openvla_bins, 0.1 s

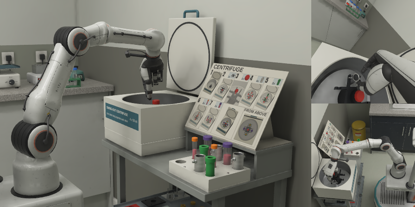R -33 -42 1898, 7 98 20, -14 -19 97, 20, tips 22 38 176, 22 95 178, 10 63 92, -14 59 82, -31 59 74. Base. Camera 531, 0 -98 -19

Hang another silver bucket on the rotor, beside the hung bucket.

133 124 113 128 129 127 39 128 128 128 128 128 128 128 128 129 128 128 130 128 128 128 128 128 128
